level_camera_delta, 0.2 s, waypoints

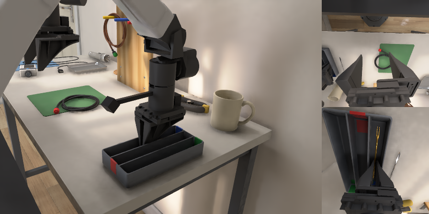R -22 323 515, 0 100 -1, -62 1 78, 7. L -308 176 645, -2 100 -3, -72 1 70, 75. Camera 339, 2 40 92, 100 -5 0

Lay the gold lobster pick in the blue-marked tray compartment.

R500498499500500500499 L500500500
